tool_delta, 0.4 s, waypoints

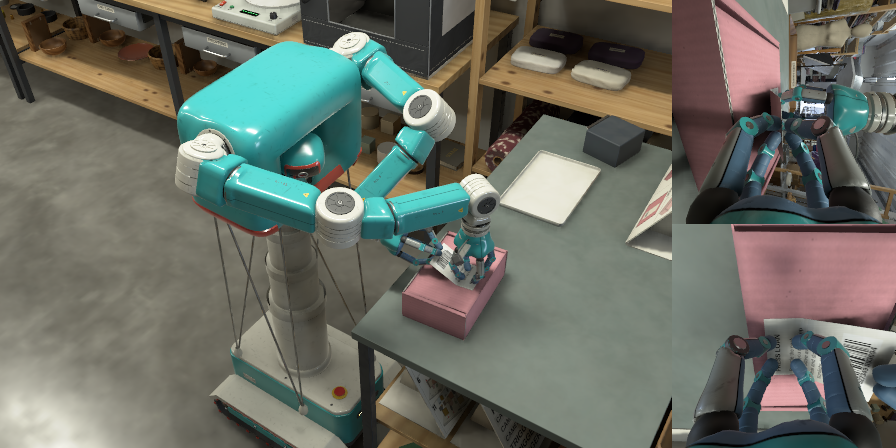R 236 1118 1133, 0 100 -2, -23 2 97, 27, tips 0 -20 123, 21 0 124, 0 20 123, -19 0 123. L 163 1092 1177, 91 25 -35, 41 -73 55, 10, tips 0 10 121, 12 0 123, 0 -13 123, -11 0 123. Base. Camera 1206, -4 65 76, 100 6 0

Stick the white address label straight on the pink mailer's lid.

R501500509499501500507t500498501i499500500m500505502r493500503 L503500492509490504496t500499500i498500499m500503499r500500500 B500500500
